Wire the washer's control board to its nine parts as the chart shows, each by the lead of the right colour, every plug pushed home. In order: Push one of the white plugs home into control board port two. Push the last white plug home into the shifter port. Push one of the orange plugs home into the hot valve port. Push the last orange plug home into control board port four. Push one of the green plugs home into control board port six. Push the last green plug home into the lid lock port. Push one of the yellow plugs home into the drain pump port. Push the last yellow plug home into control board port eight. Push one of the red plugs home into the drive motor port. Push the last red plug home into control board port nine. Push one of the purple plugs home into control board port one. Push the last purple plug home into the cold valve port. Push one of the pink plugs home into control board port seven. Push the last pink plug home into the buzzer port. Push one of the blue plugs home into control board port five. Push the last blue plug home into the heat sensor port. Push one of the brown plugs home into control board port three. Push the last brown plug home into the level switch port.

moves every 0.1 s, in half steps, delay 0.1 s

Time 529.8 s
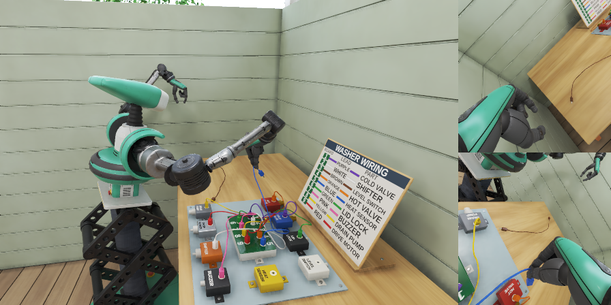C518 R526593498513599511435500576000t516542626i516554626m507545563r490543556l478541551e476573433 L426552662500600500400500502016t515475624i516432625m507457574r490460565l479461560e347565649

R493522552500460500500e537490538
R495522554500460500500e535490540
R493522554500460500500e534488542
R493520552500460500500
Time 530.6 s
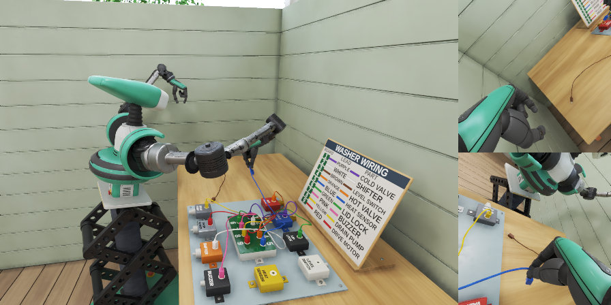C518 R523602520504599516404499529000t516542626i516553626m507545563r490543556l478541551e490570452 L426552662500600500400500502016t515475624i516432625m507457574r490460565l479461560e348565649

R491520551500462498500
R492522549500464500500
R494528542500470500500e519500549
R495536536500476500500e512500539
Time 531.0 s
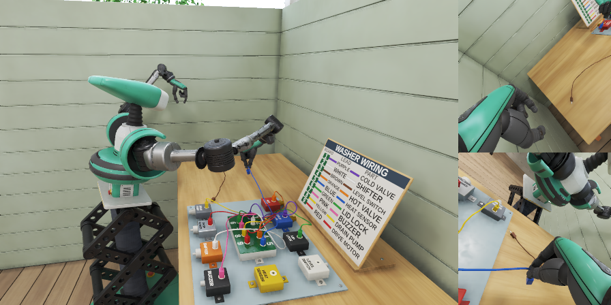C518 R521607530500599517400499503000t516542626i516553626m507545563r490543556l478541551e494570463 L426552662500600500400500502016t515475624i516432625m507457574r490460565l479461560e348565649

R497542524500484500500
R496546518500490500500
R498550512500494498500
R498542510
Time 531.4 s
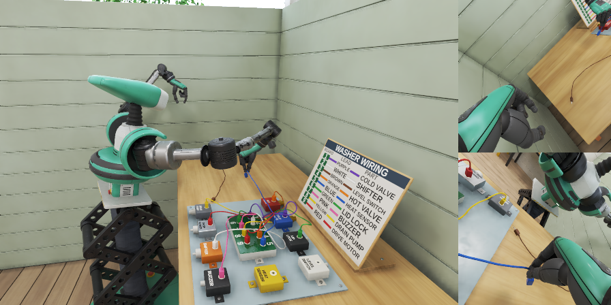C518 R520616535498599517400499492000t516542626i516553626m507545563r490543556l478541551e496572468 L426552662500600500400500502016t515475624i516432625m507457574r490460565l479461560e347565649

R498532508500498500500
R499520506500498500500
R500510502
hold
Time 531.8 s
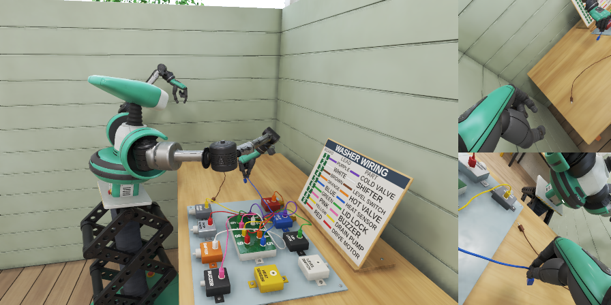C518 R520622536498599517400500490000t516542626i516553626m507545563r490543556l478541551e496574469 L426552662500600500400500502016t515475624i516432625m507457574r490460565l479461560e347565649

hold
hold
R500502500
R500508500
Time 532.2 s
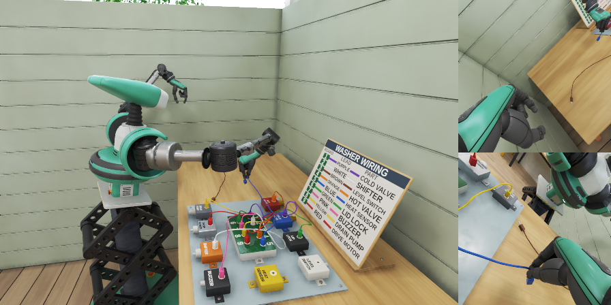C518 R520622536498599517400500490000t516542626i516553626m507545563r490543556l478541551e496574469 L426552662500600500400500502016t515475624i516432625m507457574r490460565l479461560e347565649

R500518498498498500500
R500524498
R500530498496498499500
R503530496496498499500
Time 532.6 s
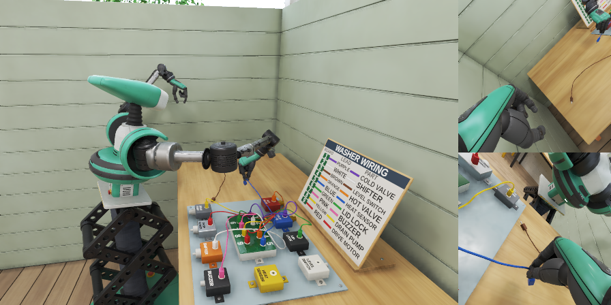C518 R520626536498599516401500490000t516542626i516553626m507545563r490543556l478541551e496576469 L426552662500600500400500502016t515475624i516432625m507457574r490460565l479461560e347565649

R503528495496496499500e503502507
R504526493496496499500
R502522490494496499500
R502520490494496499500
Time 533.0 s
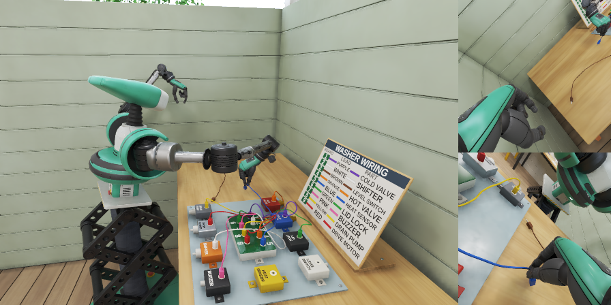C518 R521632535498599513401500487000t516542626i516553626m507545563r490543556l478541551e497577470 L426552662500600500400500502016t515475624i516432625m507457574r490460565l479461560e348565649

R502520488494498499500
R502520488494498501500
R502518488492498500500
R502516490492496498500
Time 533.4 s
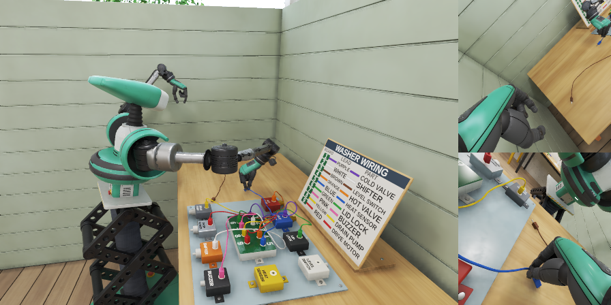C518 R521636532498600508401499485000t516542626i516553626m507545563r490543556l478541551e497578471 L426552662500600500400500502016t515475624i516432625m507457574r490460565l479461560e348565649

R502514490492498498500
R502512490494498499500
R502512490494498499500
R502510492494498499500
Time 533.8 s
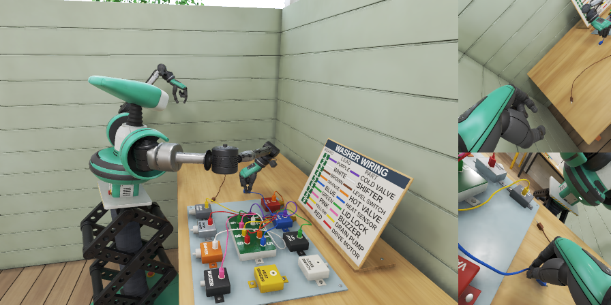C518 R522639530499600503401500484000t516542626i516553626m507545563r490543556l478541551e497579472 L426552662500600500400500502016t515475624i516432625m507457574r490460565l479461560e348565649

R501508494
R501504496496500499500
R500502498
hold
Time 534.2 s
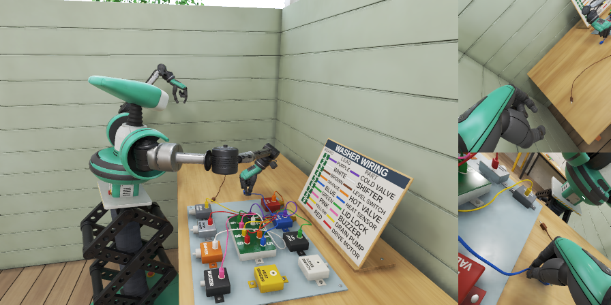C518 R522640529500600500401500483000t516542626i516553626m507545563r490543556l478541551e497579472 L426552662500600500400500502016t515475624i516432625m507457574r490460565l479461560e348565649

hold
Rt500515495i502488496m500499501r500500501l500500501
Rt500503498i501499498m500498503r500500503l501499503
Rt499488499i499511500m500500506r500498508l501498507
R498498500t500487498i499515499m500500508r500499506l500499505
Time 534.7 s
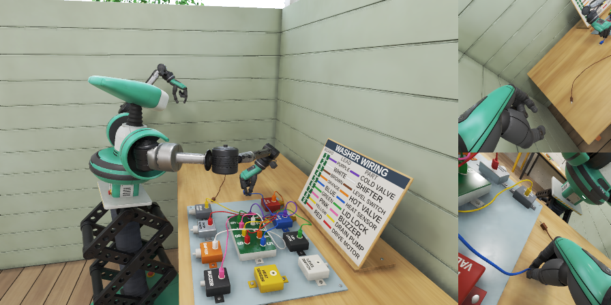C518 R522641529500600500401500483000t516540626i516556626m507544566r490542559l479540554e497579473 L426552662500600500400500502016t515475624i516432625m507457574r490460565l479461560e348565649

Rt499483498i498515499m500500507l500499503
Rt500490499i499508500m500500504r500500502l500500502
R500496500t500495500i500502500m500500502r500500502
R500490500m500500502
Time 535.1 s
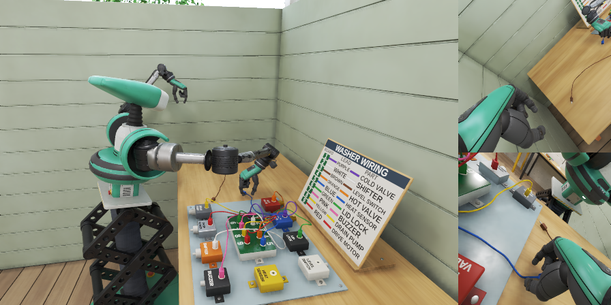C518 R522640529500600500401500483017t515525624i515569625m507544572r490541564l478540558e497579472 L426552662500600500400500502016t515475624i516432625m507457574r490460565l479461560e348565649

R500482500r500500502l500500501
R500476500t500501500r500499501
R500470500500508500500r500499501e497484493
R498468500500516500500l501500501
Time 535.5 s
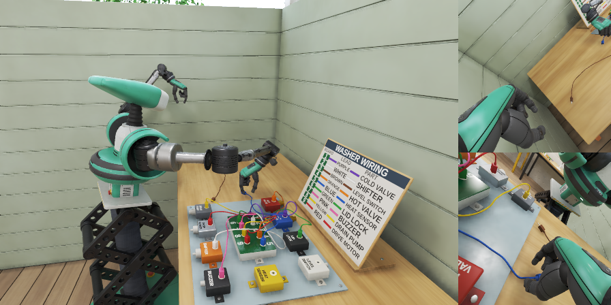C518 R522636529500600500401500485016t515525624i515569625m507544574r490540566l478539559e497577472 L426552662500600500400500502016t515475624i516432625m507457574r490460565l479461560e348565649

R498466502500524500500
R498468502500532500500
R498468502500538500500
R498468502500540500500
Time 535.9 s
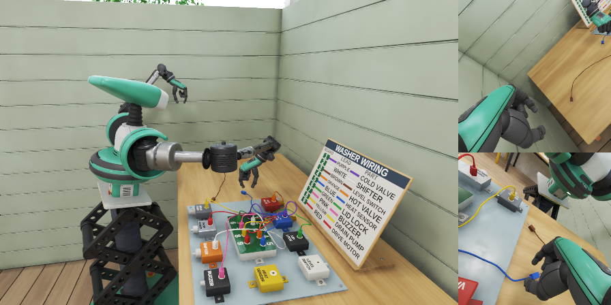C518 R522629529500600500400500506016t515526624i515569625m507544574r490540566l479539560e496575467 L426552662500600500400500502016t515475624i516432625m507457574r490460565l479461560e348565649

R497472504500542500500
R500478502498546502500e490492469
R500484500495550503500e486490467
R500490500495554503500
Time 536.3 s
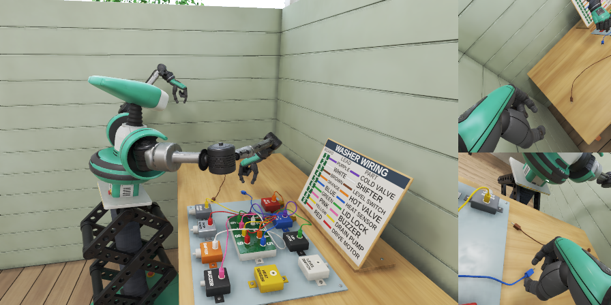C518 R521625530499600498407500537016t515526624i515569625m507544574r490540566l479539560e494574462 L426552662500600500400500502016t515475624i516432625m507457574r490460565l479461560e348565649

R500492500495556503500
R498496500495556505500
R500494500494556507500
R500494500494556507500
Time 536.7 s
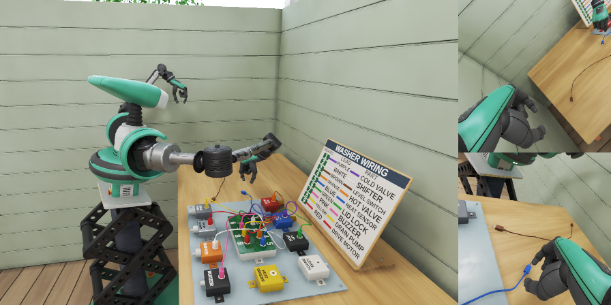C518 R521623530494600494428500570016t515526624i515569625m507544574r490540566l479539560e491574454 L426552662500600500400500502016t515475624i516432625m507457574r490460565l479461560e348565649

R500494500494558507500
R500494498496558507500e476496458
R500494498498556508500
R500494498498556510500
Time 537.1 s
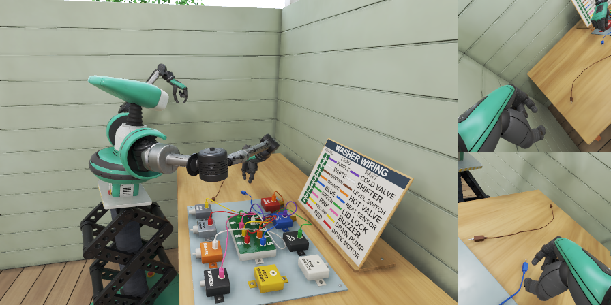C518 R521622530487599495461500592016t515526624i515569625m507544574r490540566l479539560e487574447 L426552662500600500400500502016t515475624i516432625m507457574r490460565l479461560e348565649

R501496496498556512500
R503498496499554516500
R503502495500554518500
R501504494500554520500
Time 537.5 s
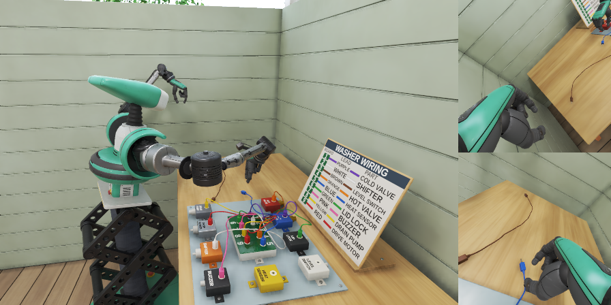C518 R521622529475597500499499600016t515526624i515569625m507544574r490540566l479539560e483575441 L426552662500600500400500502016t515475624i516432625m507457574r490460565l479461560e348565649

R500504492502554521500
R502502492506552522500
R502504490508552520500
R500504492508552520500
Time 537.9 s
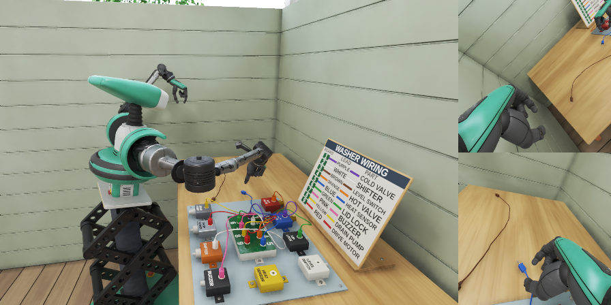C518 R521623528464592514535499594016t515526624i515569625m507544574r490540566l479539560e477577434 L426552662500600500400500502016t515475624i516432625m507457574r490460565l479461560e348565649

R498504491510554518500
R500504492512554519500
R498506489513552517500
R498510491515548515500
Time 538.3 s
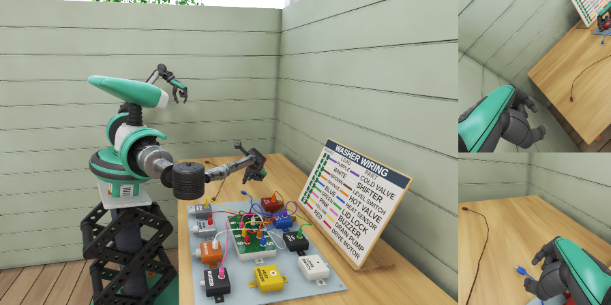C518 R520624528461585535567500574016t515526624i515569625m507544574r490540566l479539560e469580427 L426552662500600500400500502016t515475624i516432625m507457574r490460565l479461560e348565649

R498518491516546511500
R497526493514542511500e462514478
R497532495513540509500e467514483
R499536496513536507500e472510486
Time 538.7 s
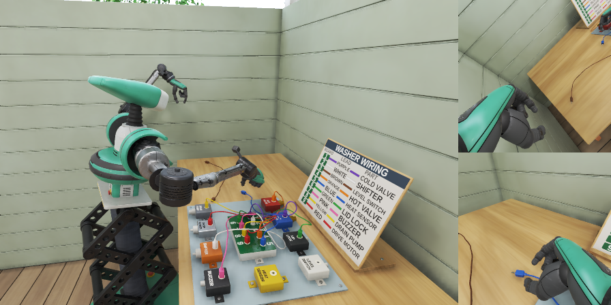C518 R520628527468578554586500550016t515526624i515569625m507544574r490540566l479539560e462582422 L426552662500600500400500502016t515475624i516432625m507457574r490460565l479461560e348565650

R498532498515534505500e474504487
R496530497513530505500e481504492
R495524497509524504500
R498514498505516503500
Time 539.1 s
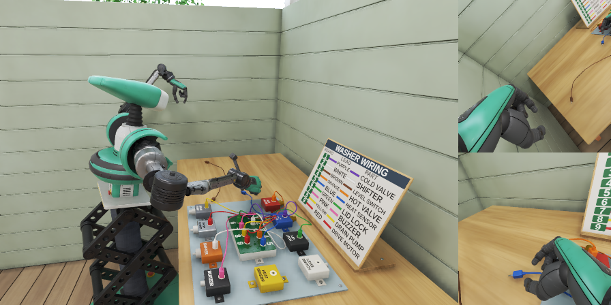C518 R520634527479572566595499531016t515526624i515569625m507544574r490540566l479539560e458583420 L426552662500600500400500502016t515475624i516432625m507457574r490460565l479461560e348565649

R500508500504508503500
hold
hold
hold
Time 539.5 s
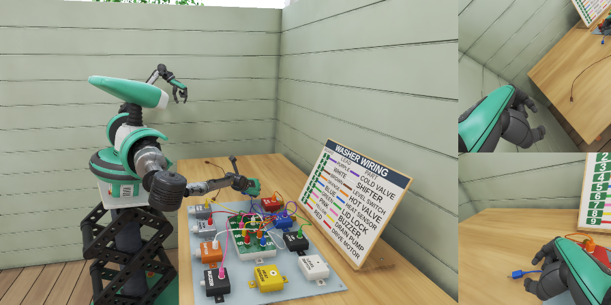C518 R520635527480570568596500528016t515526624i515569625m507544574r490540566l479539560e458583420 L426552662500600500400500502016t515475624i516432625m507457574r490460565l479461560e348565649

R500500502500496500500
R499502506500490500500
R500506512500482500500
R502508519498476500500
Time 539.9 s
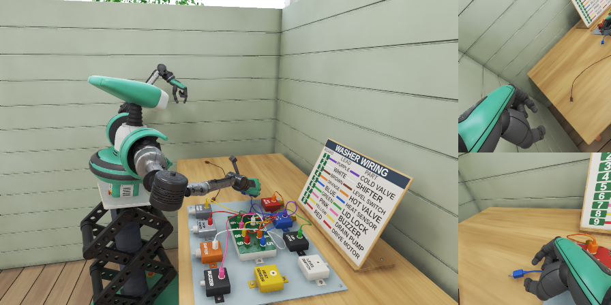C518 R520636528476570567594500534016t515526624i515569625m507544574r490540566l479539560e460583421 L426552662500600500400500502016t515475624i516432625m507457574r490460565l479461560e348565649

R501510523498468500500
R501510527500464500500
R501510527500464498500
R501510527500468498500
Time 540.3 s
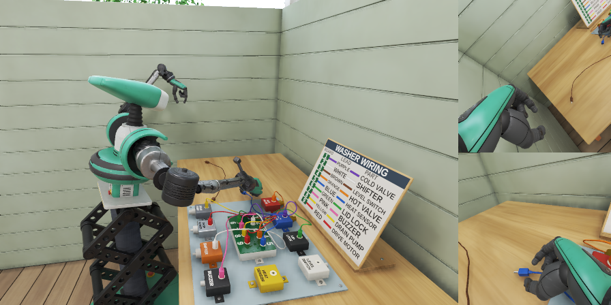C518 R520638533461571559584500555016t515526624i515569625m507544574r490540566l479539560e468582426 L426552662500600500400500502016t515475624i516432625m507457574r490460565l479461560e348565649

R498514522500474500500
R496518518500480500500
R496520511500488500500
R496518507
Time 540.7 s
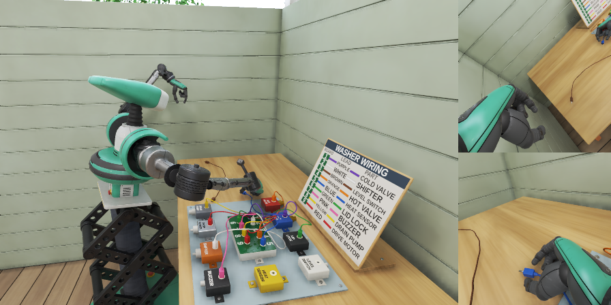C518 R519641537453571553575500567016t515526624i515569625m507544574r490540566l479539560e475581431 L426552662500600500400500502016t515475624i516432625m507457574r490460565l479461560e348565649

R497514504
R498510502
hold
hold
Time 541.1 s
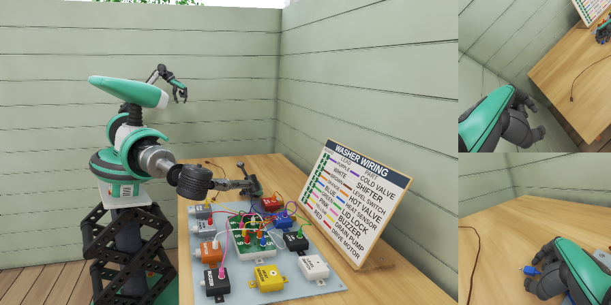C518 R518643537453571553574500567015t516526624i515569625m507544574r490540566l479539560e475582432 L426552662500600500400500502016t515475624i516432625m507457574r490460565l479461560e348565649

hold
R500502502t499504500i499496500
R500502502500498500500
Ri500496500
R500502502t499504500i500495500
Ri501495500
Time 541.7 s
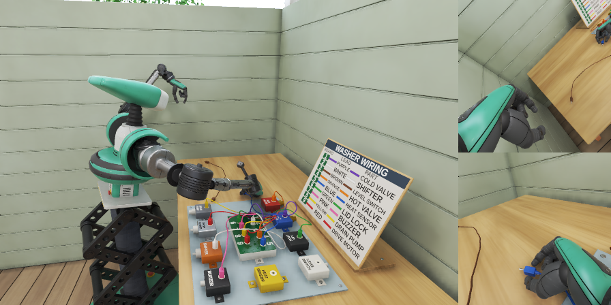C518 R518643537452571552574500567010t516529624i515565625m507544574r490540566l479539560e476582432 L426552662500600500400500502016t515475624i516432625m507457574r490460565l479461560e348565649

Rt499504500i500495500
Rt499504500i501494500
Rt499504500i501495500
Rt499505500i501494500
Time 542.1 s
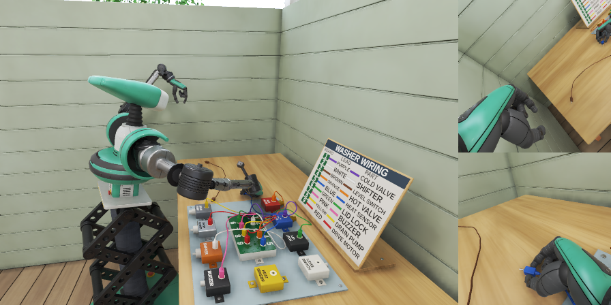C518 R518643537452571552574500567004t516532625i516560626m507544574r490540566l479539560e476582432 L426552662500600500400500502016t515475624i516432625m507457574r490460565l479461560e348565649

Rt499504499i500495499
Rt500510496i502490496m500500498r500500498l500500498
R500498500498498498500t501517494i503484493m500500497r500500497
R500490500498500498500t501518493i503484493l501500497
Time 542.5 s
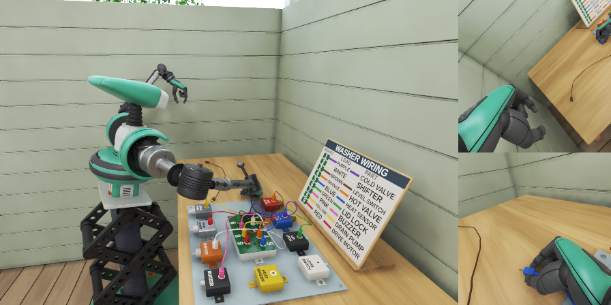C518 R518643537452571552574500567003t516533624i516557626m507544573r490540565l479540559e476582433 L426552662500600500400500502016t515475624i516432625m507457574r490460565l479461560e348565649

R501472496495500495500t500515495i502486495m500500497r500500497
R501452486491498492500t500510497i501491497m500500497r500500497l501500498
R501430467488496487500t500507498i500492498m500500497l500500498
R502414449485492485500t501509498i501490497m500500497r500500497l500500498
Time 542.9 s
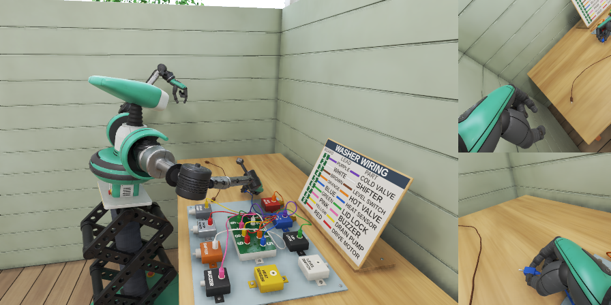C518 R519637535455575548573500568002t516534624i517558626m507544569r490540562l479540556e472581429 L426552662500600500400500502016t515475624i516432625m507457574r490460565l479461560e348565649

R504404431481490482500t501511497i501488496m500500497l500500498
R506400422481488482500t501513496i502486495m500500497r500501497l500501498
R508402414481488482500t502515495i503485494m500500497l500501498
R506406409481488482500t502517494i503484493m500500497r500501498l500501498e469508483
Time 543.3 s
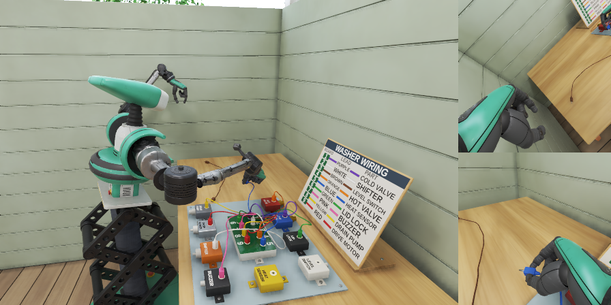C518 R520619521463585536569499573002t516534624i516558626m507544566r490540559l479540553e463581423 L426552662500600500400500502016t515475624i516432625m507457574r490460565l479461560e348565649

R508418402479488481500i503483493r500501498l500501498e472512486
R508436393482486480500m500501498e472516488
R509460386482486480500t502517494r499501499l500501499e468518485
R509480377482486480500
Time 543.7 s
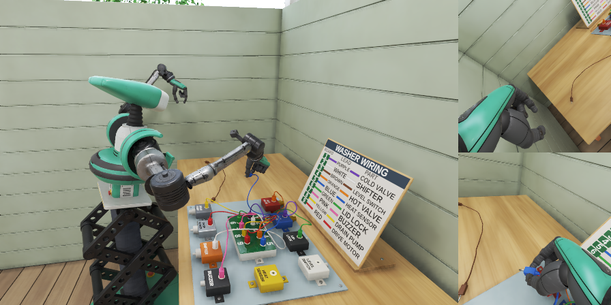C518 R522604500474594522562499578002t516534624i516557625m507545563r490541556l478541551e457584420 L426552662500600500400500502016t515475624i516432625m507457574r490460565l479461560e348565649

R510496371482488480500
R509500369482488478500r500502499
R509502369482486478500e465522491
R509500369484486478500
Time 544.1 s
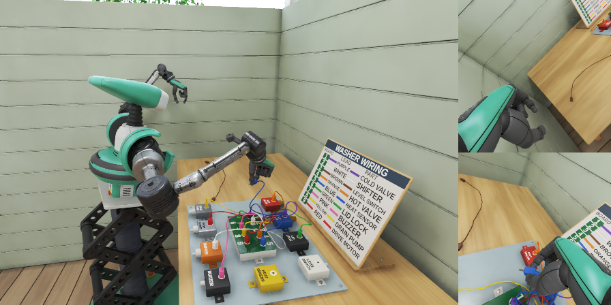C518 R525603474487599509556499583002t516534624i516557625m507545563r490543556l478542551e448588417 L426552662500600500400500502016t515475624i516432625m507457574r490460565l479461560e348565649

R510500369484486478500
R509504369484488476500
R508502371484488476500
R509502369484488476500e484516499
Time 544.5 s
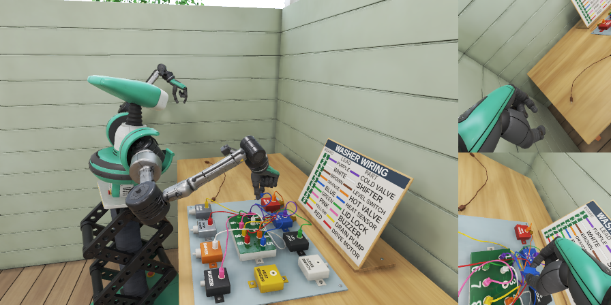C518 R528603448503600499549499587002t516534624i516557625m507545563r490543555l478542551e442591415 L426552662500600500400500502016t515475624i516432625m507457574r490460565l479461560e347565649

R510502369484488476500
R510506369487488475500
R509514375487488475500
R507532385487488475500
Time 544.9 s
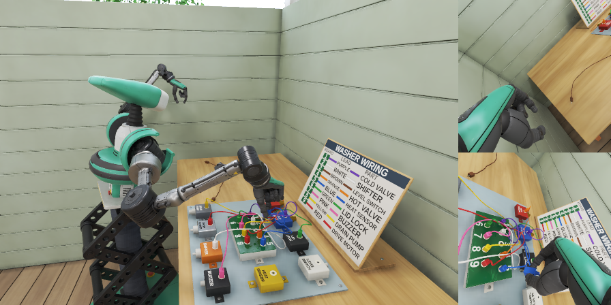C518 R531604421521598492541499591002t516534624i516557625m507545563r490543555l478542551e441593415 L426552662500600500400500502016t515475624i516432625m507457574r490460565l479461560e348565649

R505552405488488477500
R505574426490490478500e483528503
R503580447491492482500
R502574470494496489500t502512496i502489496
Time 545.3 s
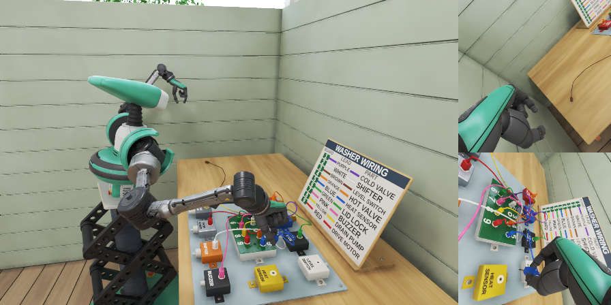C518 R533615403537592488534499594002t516534624i516557625m507545563r490543555l478542551e438597416 L426552662500600500400500502016t515475624i516432625m507457574r490460565l479461560e348565649

R501556486497498495500t502514495i502487495
R499538496498500498500t502509498i501492498
R498520500t501508498i501492498
Rm500500501r500500501
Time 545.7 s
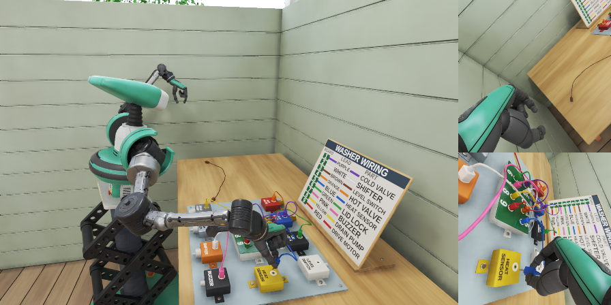C518 R533626400540591486533500594003t516534624i516558626m507545563r490543555l478542551e436599416 L426552662500600500400500502016t515475624i516432625m507457574r490460565l479461560e348565649

R500500500
hold
hold
R503506505
R504512509
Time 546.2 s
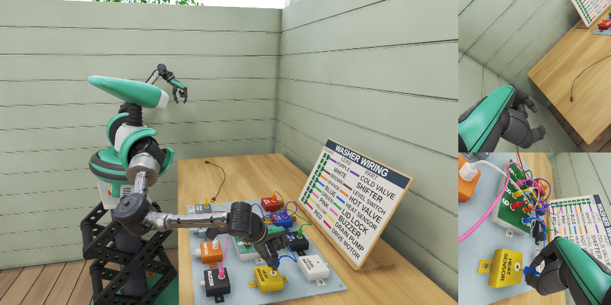C518 R533627401540590486533500594003t517534624i516558626m507545563r490543556l478542551e436600416 L426552662500600500400500502016t515475624i516432625m507457574r490460565l479461560e348565649

R506512509
R505510503
R508508502
R506508501
